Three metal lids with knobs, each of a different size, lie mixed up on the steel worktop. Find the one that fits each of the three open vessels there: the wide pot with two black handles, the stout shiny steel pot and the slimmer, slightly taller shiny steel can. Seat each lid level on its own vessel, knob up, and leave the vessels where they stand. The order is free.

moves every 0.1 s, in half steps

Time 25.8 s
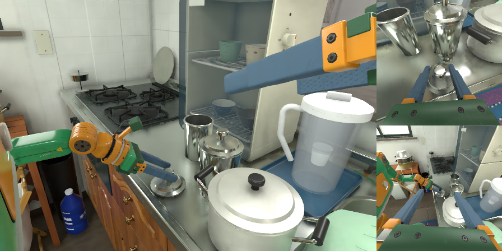C525 R522518305462541583592510537080e519526224 L494597374576558529535500406038e399565344

L498502499500500500460
L498502499500500500469
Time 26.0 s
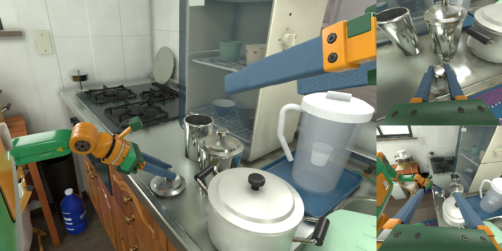C525 R522518305462541583592510537080e519526224 L494597374576558529535500406030e399565344

hold
hold
L497498501
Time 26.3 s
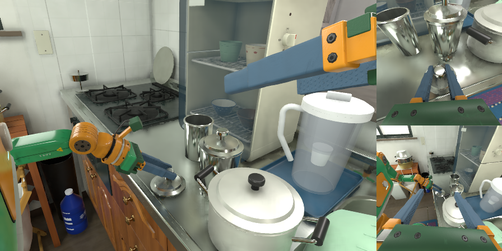C525 R522518305462541583592510537080e519526224 L494597374576558529535500406030e399565344

L495478501500498500500
L494452503501496498500
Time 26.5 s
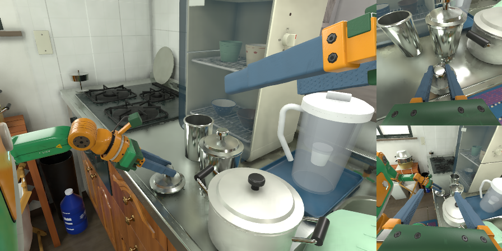C525 R522518305462541583592510537080e519526224 L494593374576558530536500407030e398565344

L491432508499492497500
L488420516498488499500
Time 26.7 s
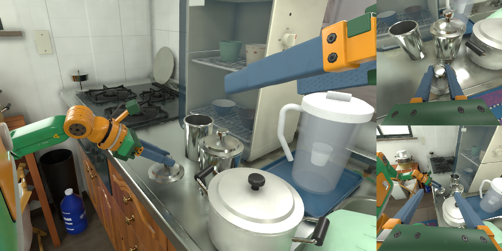C525 R522518305462541583592510537080e519526224 L493585376575558532540499408030e399564346

L489416528500484500500
L493418540501482498500
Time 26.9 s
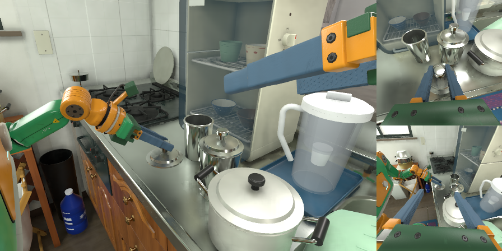C525 R522518305462541583592510537080e519526224 L492576379573558536545499411030e401564349

L499422550501482498500
L505428560501484498500
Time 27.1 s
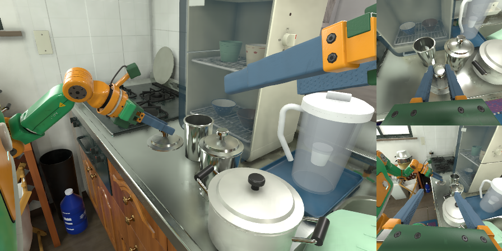C525 R522518305462541583592510537080e519526224 L492567385570558541551499414030e407563354

L513442570501484498500
L520456574501482498500
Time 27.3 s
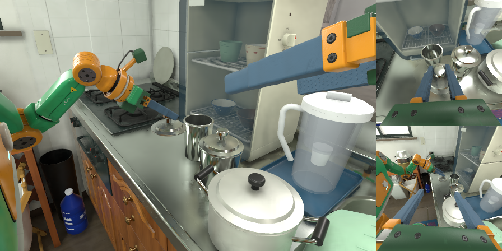C525 R522518305462541583592510537080e519526224 L494561393567559545556499417030e413560359

L526472568503484499500
L526488554503488499500
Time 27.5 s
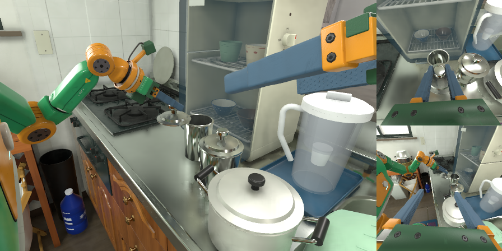C525 R522518305462541583592510537080e519526224 L498559400564559549560500420030e419557363

L515498530502492497500
L504500509
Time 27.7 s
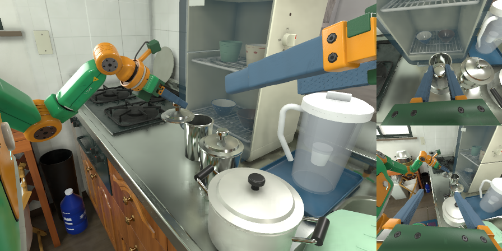C525 R522518305462541583592511537080e519526224 L499559403564558550562500422030e421556363

hold
hold
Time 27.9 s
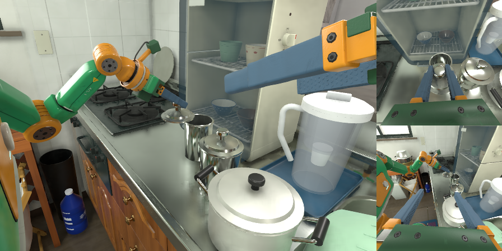C525 R522518305462541583592510537080e518526224 L499558403564558551562500422030e421556363

hold
hold
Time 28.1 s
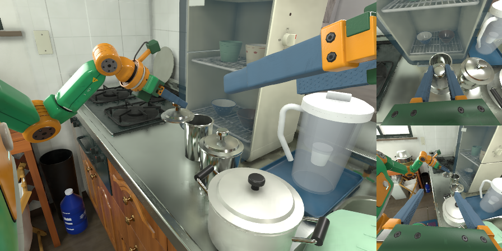C525 R522518305462541583592510537080e519526224 L499559403564558551562500422030e421557363

L519504515497500505500
L540506530492500509500
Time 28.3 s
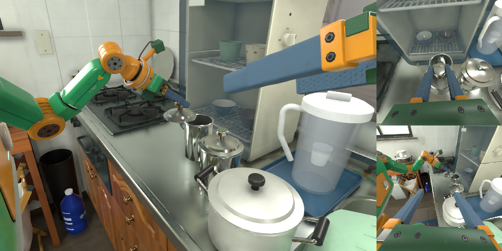C525 R521518305462541583592510537080e519526224 L502559405562561550562500422030e424555364

L552508537490502510500
L553512535492502509500e556450523
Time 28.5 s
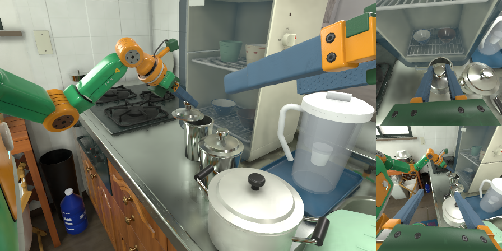C525 R522518305462541583592510537080e519526224 L509560410560566546562499421030e431551366

L543512529493500508500e542450519
L531510522495500504500e533458514
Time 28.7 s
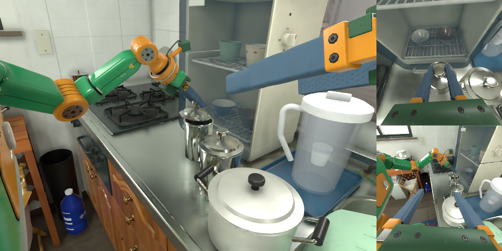C525 R522518305462541583592511537080e518526224 L514562413557569545562500422030e436546368

L517516514498500503500e523472508
L508520509498500503500e516482505
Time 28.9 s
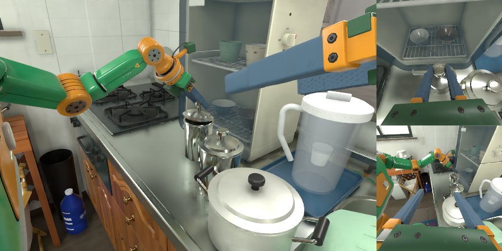C525 R522518305462541583592510537080e518526224 L516564414556570545562500422030e438543369

L508516507500500500500e511488502
L508510507503500495500e506494501
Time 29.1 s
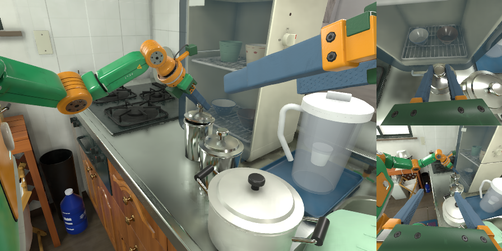C525 R522518305462541583592510537080e518526224 L517565415556569545562500422030e438542369

L502508504508500491500
L496508500510500487500
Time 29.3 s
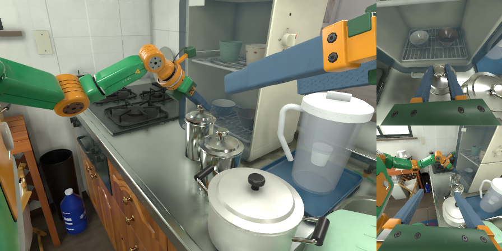C525 R522518305462541583592510537080e518526224 L517565415559565547562500422030e437544369

L490510497511500485500
L490510494510500487500
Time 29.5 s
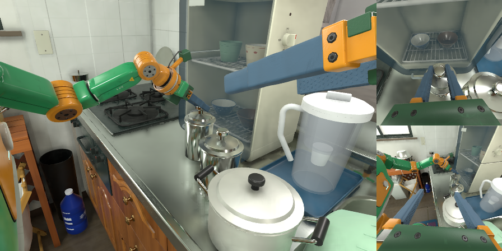C525 R522518305462541583592510537080e519526224 L516566415563559550562500422030e433547369

L491510495504500493500
hold
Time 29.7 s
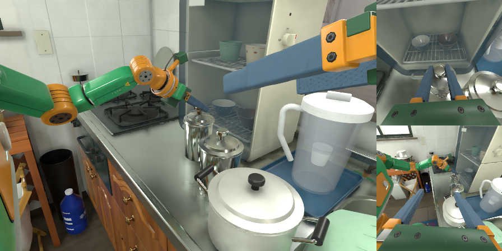C525 R521518305462541583592510537080e519526224 L515566414564557551562500422030e431549368

hold
hold
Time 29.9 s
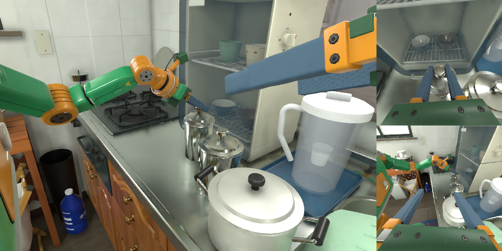C525 R522518305462541583592510537080e519526224 L516566414564557551562501422030e431549368

L497508501497500501528
hold
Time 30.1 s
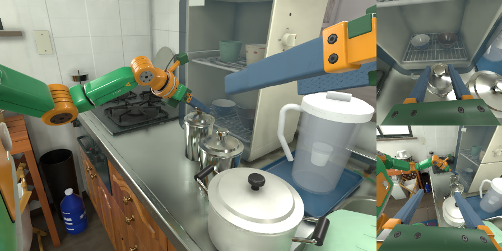C525 R522519305462541583592510537080e519526224 L516567415564558551562500421055e431549368

hold
L497500498
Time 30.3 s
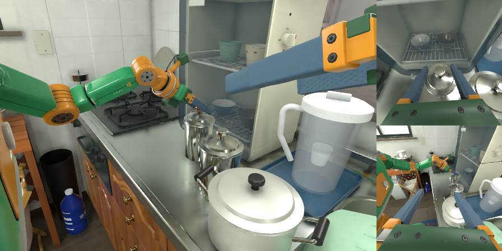C525 R522519305462541583592511537080e519526224 L516567415564558550562500421058e431549368

L492496493
L478480483
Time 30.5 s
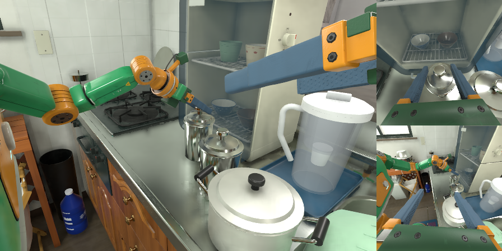C525 R522518305462541583592510537080e518526224 L515566414564558550562500422058e430549368

L461460471
L449446461
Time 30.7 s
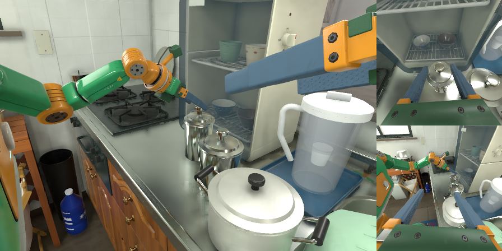C525 R522518305462541583592511537080e518526224 L510560410564558551562500422058e427549369

L443440455500500500500
L441438454
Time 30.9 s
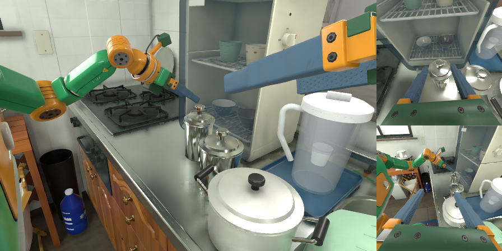C525 R522518305462541583592510537080e518526224 L504553405564557551562500422058e423547370

L443440455
L449448461
